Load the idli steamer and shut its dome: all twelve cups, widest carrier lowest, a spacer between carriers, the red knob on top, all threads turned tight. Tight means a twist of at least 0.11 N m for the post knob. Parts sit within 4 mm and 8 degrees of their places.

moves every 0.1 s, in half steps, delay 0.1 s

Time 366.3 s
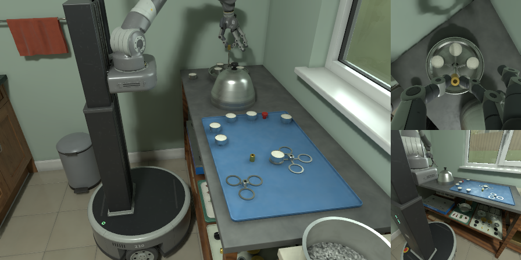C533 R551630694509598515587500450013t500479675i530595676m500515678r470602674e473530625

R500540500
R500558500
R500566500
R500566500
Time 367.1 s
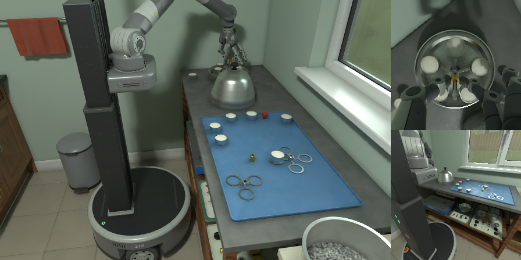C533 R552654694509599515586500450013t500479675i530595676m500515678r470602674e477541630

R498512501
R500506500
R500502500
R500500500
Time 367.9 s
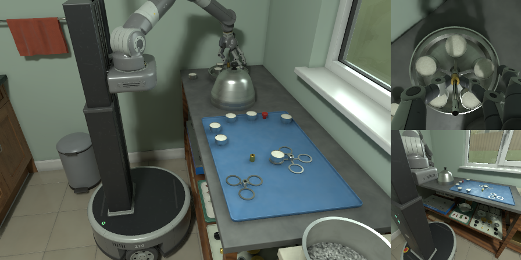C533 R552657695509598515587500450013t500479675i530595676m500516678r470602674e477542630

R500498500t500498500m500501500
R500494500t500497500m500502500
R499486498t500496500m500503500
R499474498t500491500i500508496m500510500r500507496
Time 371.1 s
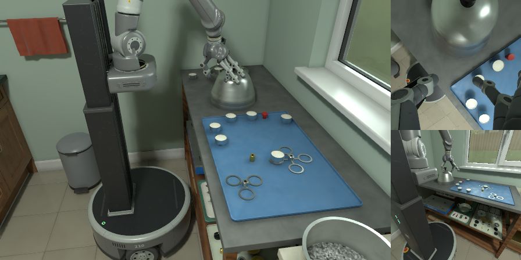C533 R525637569509598515585500447073t500451676i530624657m500547678r470624657e456493569

R496546399500506500500
R495546401500506500500
R491548403
R490550405497504499500
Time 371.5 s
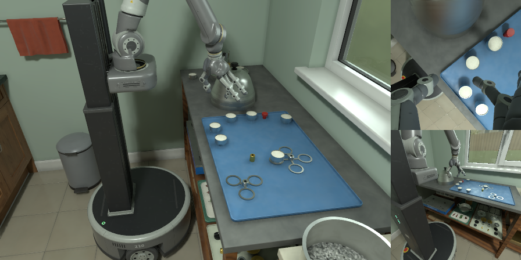C533 R525646550509598515583501444073t500451676i530624657m500547678r470624657e469497564

R489550414
R488550428498504501500
R490544450
R495534474499502498500
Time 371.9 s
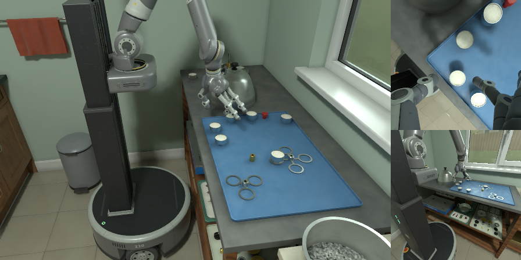C533 R522657532509599514581501442073t500451676i530624657m500547678r470624657e481504556

R496516491
R497504497
hold
hold
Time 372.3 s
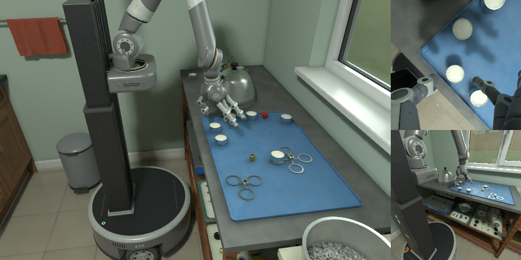C533 R522660530510598514581500441073t500451676i530624657m500547678r470624657e483505554

R502522499t500504500m500496500
R500544500t500505500m500495500
R502548499t500505500m500495500e539530485
R502540499t500505500m500495500e532526488
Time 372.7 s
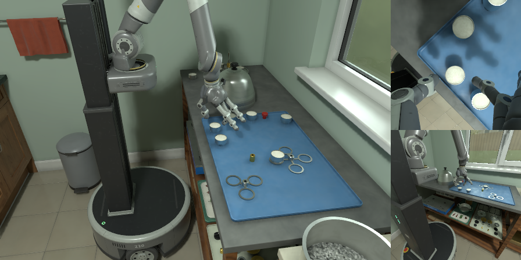C533 R522666530510598514581500441067t500454676i530624657m500544678r470624657e489509551

R501530502t500505500m500495500e522520485
R498522501t500505500m500495500e514514486
Rt500505500m500495500e505506492
R498502501t500505500m500494500
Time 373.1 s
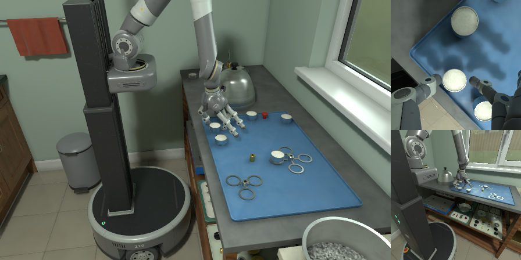C533 R522673530510598514581500441055t500459676i530624657m500537678r470624657e493512549

R500500500t500505500m500494500
Rt500505500m500494500
Rt500502499m500497499
Rt500505499i500497503m500492498r500497503
Rt500509498i500493506m500486496r500493506
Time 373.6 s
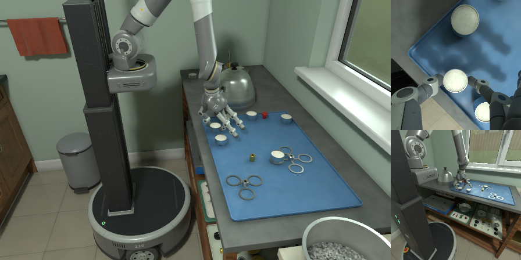C533 R522673530510598514581500441048t500462676i530624658m500534678r470624657e493512549

Rt500510498i500493506m500485496r500493506
R500498500t500511498i500492506m500484496r500492506
R504486499i500492506r500492506
R510472492i500492506r500492506
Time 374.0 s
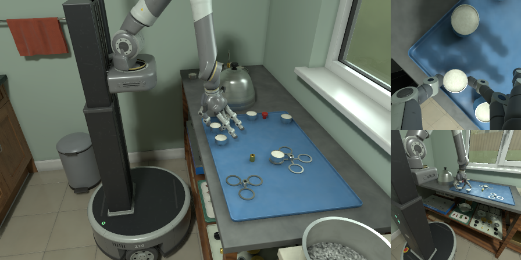C533 R522672530510598514581500441046t500463676i530615665m500533678r470615665e492512549

R529458481i500492505r500492505
R550448468i500492505r500492505
R566446460i500493504r500492505
R575450455i500492504r500492505
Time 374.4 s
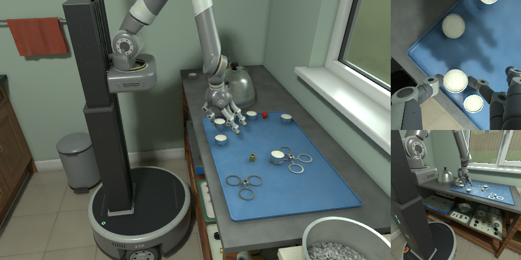C533 R532661524510598514581500441046t500463676i530605671m500533678r470605671e490510554

R580456453500504500500r500492504
R585464453500508500500i500494503r500495502
R587474452500514500500i500494503r500497501
R589482452500516500500r500497501
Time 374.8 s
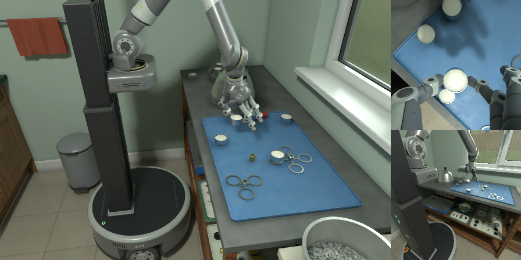C533 R551653514510598514577501436046t500463676i530597675m500533678r470597675e495514554

R591492453499518498500
R591500453499518498500
R591510453499514498500
R589518452499510498500
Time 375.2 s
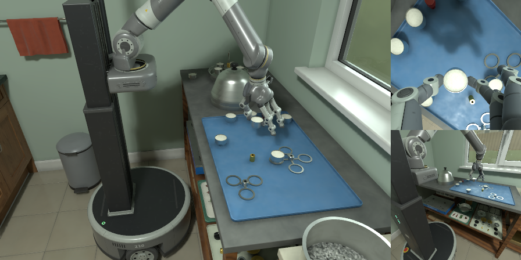C533 R568652505511599513570501428046t500463676i530595677m500533678r470595676e506526550

R587526454499506498500
R584530456e546580468
R571532461e537576469
R554532469
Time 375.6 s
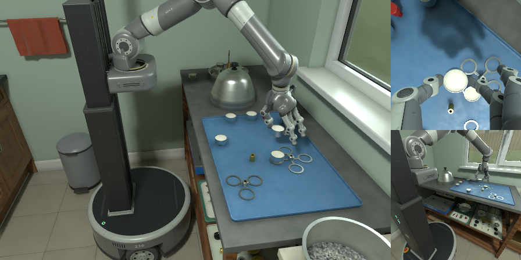C533 R587658495511599512567501426046t500463676i530595677m500533678r470595676e516544543

R532528482
R514524492
R504514499
hold
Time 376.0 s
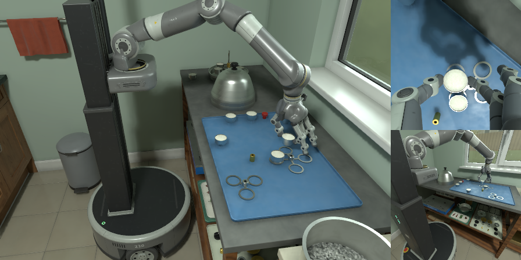C533 R593664491512599512567501426046t500463676i530595677m500533678r470595676e518551540

hold
R500498500
R500502500
R498518501
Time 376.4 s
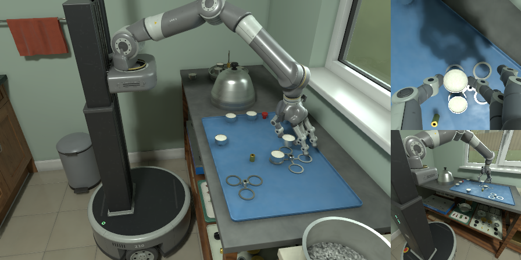C533 R593665491513598512567500426046t500463676i530595677m500533678r470595676e518550540

R498534501
R497536499
R499526498
R500516500
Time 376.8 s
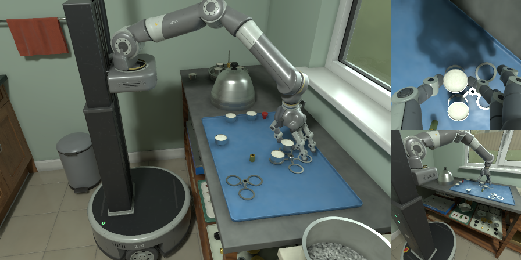C533 R593672491512599512567501426046t500463676i530595677m500533678r470595676e519554539

R501508502
hold
R500500500
hold
hold
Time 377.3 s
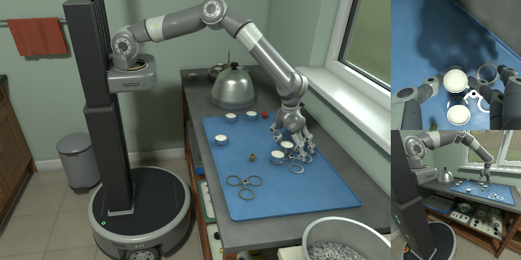C533 R593673491513599512567500426046t500463676i530595677m500533678r470595676e520555539

R500500500t500508498m500488497
Rt500503499m500496499
R500498500t500499500m500501500
R500494500t500498500m500502500
R500486500t500497500m500503500
R496476501t500496500m500504500
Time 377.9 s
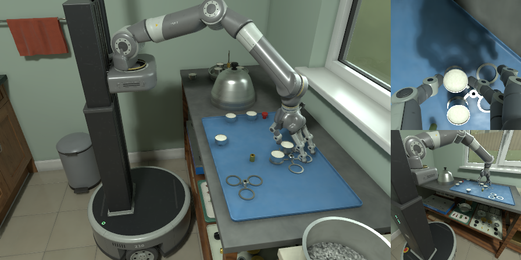C533 R593671491513598512567500426051t500461676i530595677m500535678r470595676e519554539

R485462501t500488500i500515492m500512500r500514493
R470454505t500490500i500522487r500520489
R441454509i500522486r500520488
R415462513i500515489r500515489
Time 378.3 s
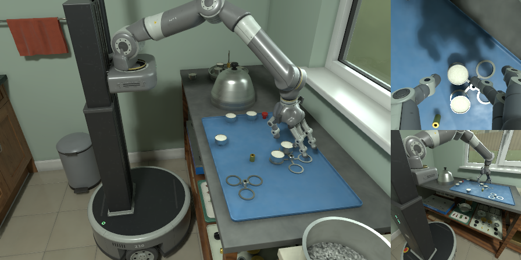C533 R586662492513598512567500426071t500452676i530614666m500546678r470613666e515543542

R405470514i500510492r500510492e462426523
R403476515r500507494
R404480517i500504497r500504496
R402484518
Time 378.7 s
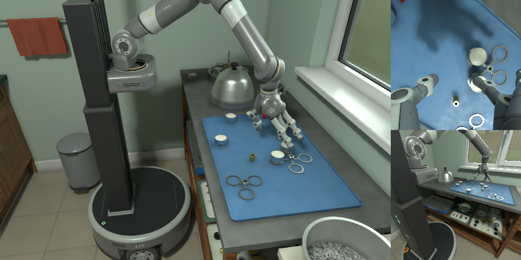C533 R568657495514598511567499426073t500451676i530623658m500547678r470623659e506527546

R401488520
R402494524r500501499
R403500526
R404506523
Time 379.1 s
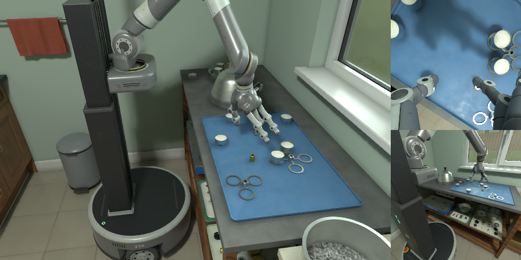C533 R543655500514598511567499426073t500450676i530625657m500547678r470624657e495515547

R414512522e468474501
R428516519e480484499
R451522512
R474522505
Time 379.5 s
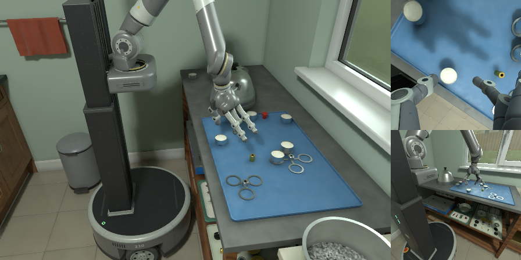C533 R529658504513598512567500426073t500450676i530625657m500547678r470624657e489510546

R490514502
hold
hold
R500500500
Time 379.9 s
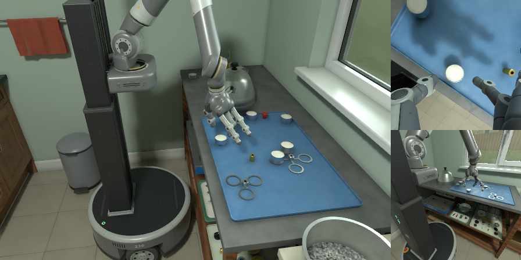C533 R526660504513598512567500426073t500450676i530625657m500547678r470624657e490511545

R500504500t500504500m500496500
R501522502t500505500m500495500
R503542503t500505500m500495500
R503548501t500505500m500495500
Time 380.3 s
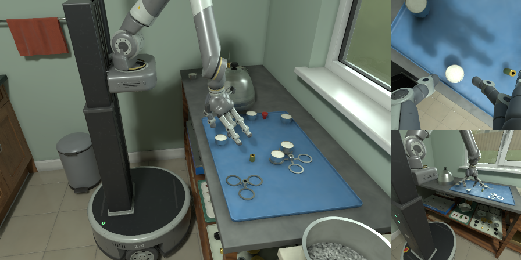C533 R526664505513599512567500426067t500453676i530625657m500544678r470624657e493514543

R501540502t500505500m500495500
R498530501t500505500m500495500
R500522500t500505500m500495500
Rt500505500m500495500
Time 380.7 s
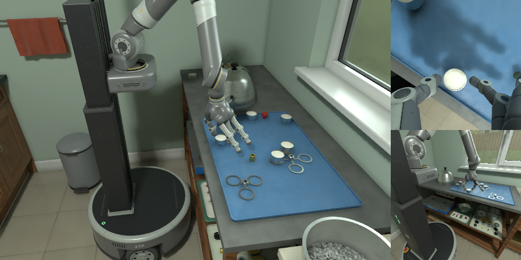C533 R527672505512599512567501426055t500459676i530625657m500538678r470624657e497518540

R500502500t500505500m500495500
Rt500505500m500495500
Rt500501500m500499500
R500500500t500504499i500499501m500494498r500499502
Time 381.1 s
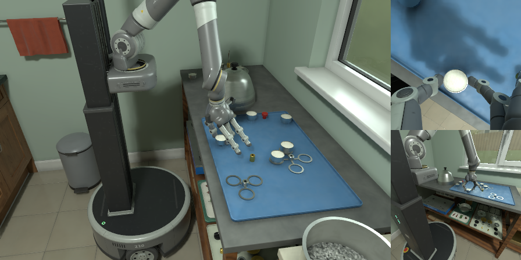C533 R527673505513599512567500426049t500462676i530625657m500535679r470624657e497518540

Rt500507498i500495504m500488497r500496504
Rt500510498i500492507m500484496r500493506
Ri500493506r500493506
R500498500t500510498i500492506m500484496r500492506
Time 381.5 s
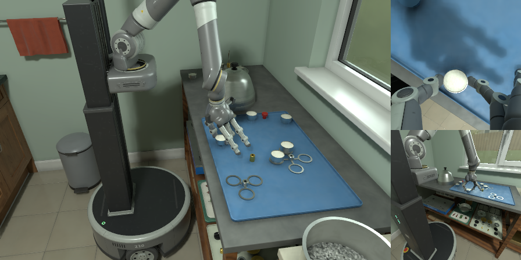C533 R527673505513599512567500426046t500463676i530618663m500533678r470619662e497518540

R504486499i500491506r500492506
R511470494i500493505r500492506
R528454483500504500500i500492505r500492505
R547442472500512500500i500492505m500485496r500492505
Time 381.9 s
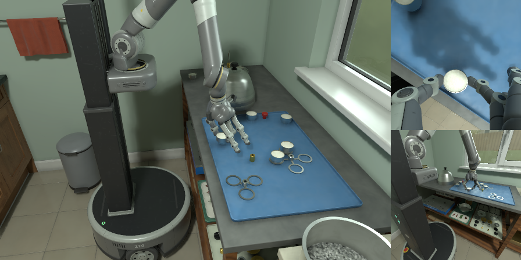C533 R530667503513598511566500425046t500463676i530609669m500533678r470609669e495516542

R562444462500524500500r500493504
R570450452500534500500i500495503r500493504
R576460446500540500500
R579470443500544500500i500497501r500495502
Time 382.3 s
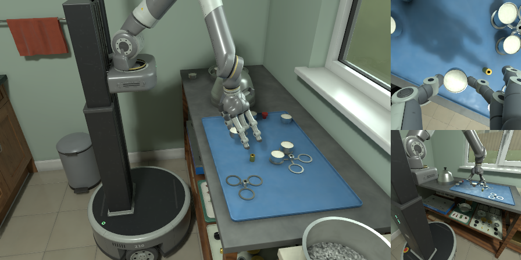C533 R545656493515599508546500411046t500463676i530602674m500533678r470601674e498518547

R581480444500550500500e546548515
R583488441500552500500i500498501r500497501
R586498444497552499500i500496502r500497501
R583504443497552499500
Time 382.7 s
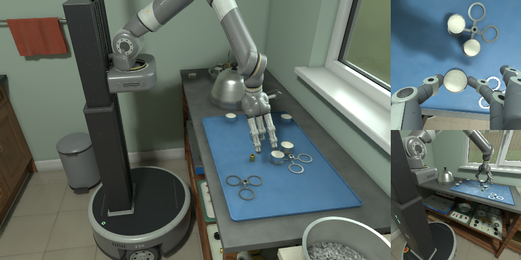C533 R566653479516599501504501400046t500463676i530598675m500533678r470596676e509530549

R585510447499552498500
R587514448499550496500
R588518450497548497500
R586522455497544497500
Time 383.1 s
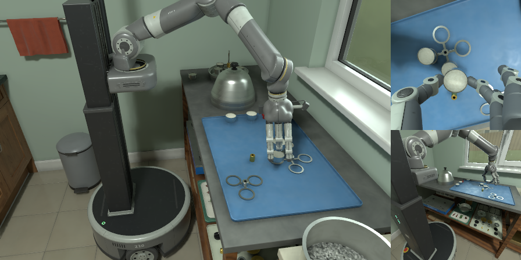C533 R585656468515599495467500406046t500463676i530596676m500533678r470595676e518549546

R574528464499534498500
R557532470499526498500
R532530482499518496500
R511526494499510496500
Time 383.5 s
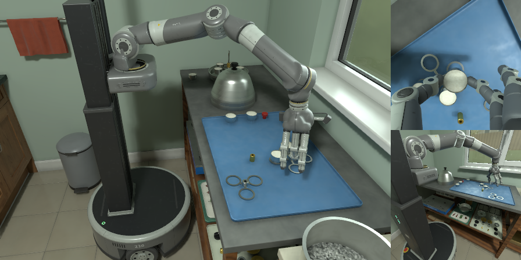C533 R595662463514599492451500413046t500463676i530596676m500533678r470595676e522565539

R500514500
hold
hold
hold
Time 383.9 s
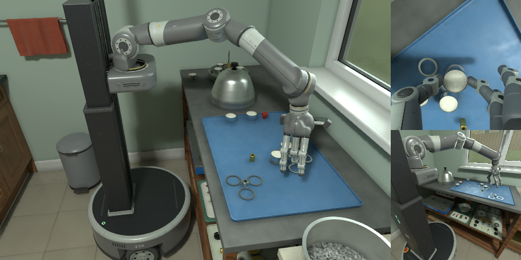C533 R595664463515599492450500413046t500463676i530596676m500533678r470595676e523566539

R500518500
R499534498
R499536498
R502526499
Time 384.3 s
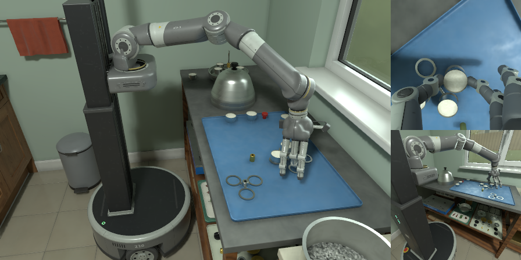C533 R595671463515599492450500413046t500463676i530596676m500533678r470595676e523569538

R500516500
R498510501
hold
hold
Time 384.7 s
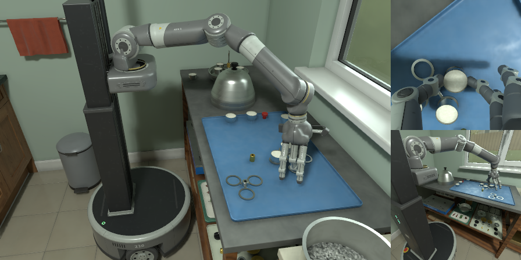C533 R595673463515599492450500413046t500463676i530596676m500533678r470595676e523570538

hold
R500500500t500505499m500492498
R500502500t500501500m500499500
R500500500t500498500m500501500
R500494500t500497500m500502500
R500486500t500496500m500503500
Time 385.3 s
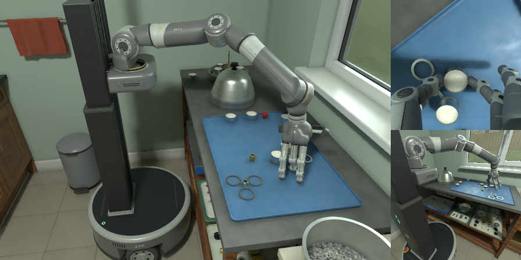C533 R595672463515599492450500413050t500461676i530596676m500535678r470595676e523570538

R501476502t500492500i500508496m500509500r500508496
R503462514t500490500i500517490m500512500r500516491e501482519
R508452531i500517490r500517490
R512454560i500516489r500516490
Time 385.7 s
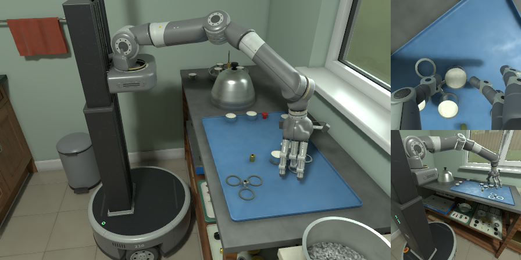C533 R596666465515598492450500413067t500454676i530607670m500544678r470606670e523565542

R511462581500498500500i500513490r500512492
R514472593501494502500i500510492r500510493
R513478596501492502500r500507494
R509484597500492500500i500503497r500504496
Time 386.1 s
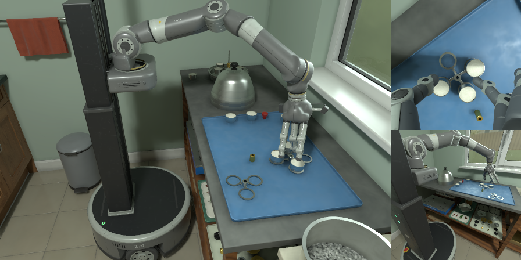C533 R598659483515598492452500412073t500451676i530623659m500547678r470622660e522557557

R507486598500492500500
R507490598501490502500i500501499e489484568
R507496598501490502500r500503497
R507498598500490500500r500503497
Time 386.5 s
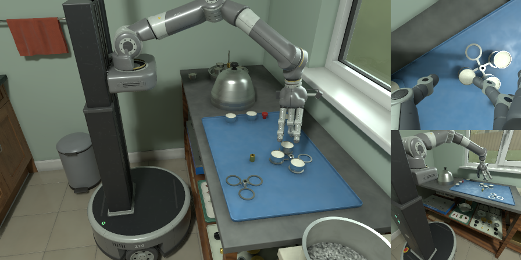C533 R600656507516598493459500409073t500451676i530625657m500547678r470619662e519552572

R507496598500490500500r500506495
R509498597501490502500
R511500598501492502500r500507493
R516500599500494500500r500503497
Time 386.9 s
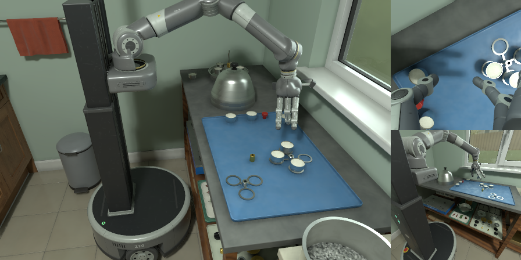C533 R601655526516598494465500406073t500451676i530625657m500547678r470623659e515549585

R518502594500494500500r500502498
R520508582
R520516565r500504496e497524531
R513522540e501524519
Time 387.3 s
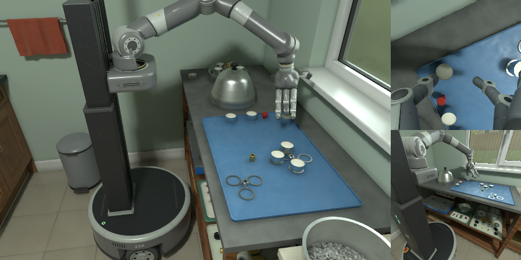C533 R606657547516598494468500405073t500451676i530625657m500547678r470622659e513552594

R507522519e503518507
R503512503r500503497
R500504500r500503497
hold
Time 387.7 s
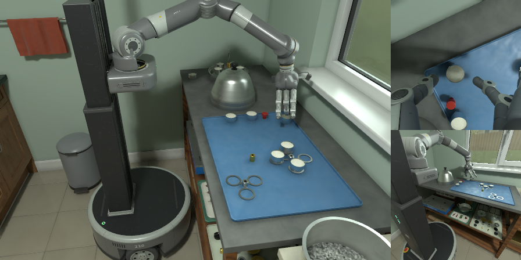C533 R607660549516599494468500405073t500451676i530625657m500547678r470621660e514555595

hold
R501522497t500504500m500496500
R503544497t500505500m500495500
R504550499500498500500t500505500m500495500
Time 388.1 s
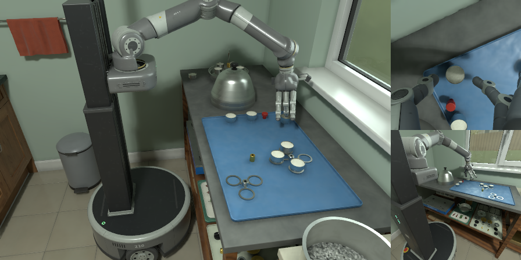C533 R607665549516599495468500405068t500453676i530625657m500545678r470621660e515557594

R503540501t500505500m500495500
R500530500t500505500m500495500
R499522498t500505500m500495500
R497512499t500505500m500495500
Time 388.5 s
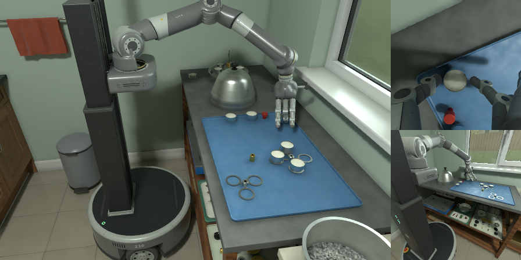C533 R607672549516599495469500405058t500458676i530625657m500539678r470621660e517561593

Rt500505500m500495500
Rt500505500m500495500
R500500500t500505500m500495500
Rt500501500m500499500
Rt500504499i500498502m500494498r500503497
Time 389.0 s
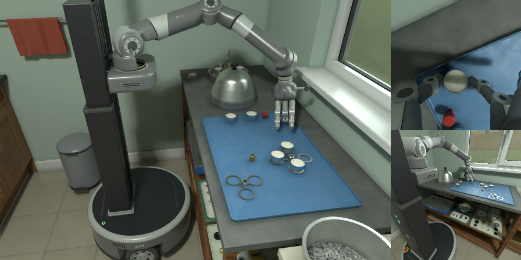C533 R607673549516598495469500405049t500463676i530625657m500535678r470621660e517561593

Rt500507498i500493506m500488497r500499501
Rt500510498i500493506m500484496r500495504
R500498500i500492506r500493506
R499486498t500511497i500492506m500484496r500492506
R496470491i500492506r500493505
